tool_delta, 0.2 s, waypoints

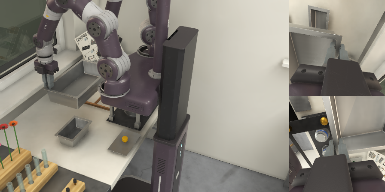R -150 794 1432, 0 100 0, -92 0 39, 13. L -408 792 1260, -1 100 -1, -92 -1 39, 13. Base. Camera 1861, 2 55 83, 100 -4 0

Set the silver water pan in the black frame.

R497497498502499500494 L495497497500499500494 B500500500
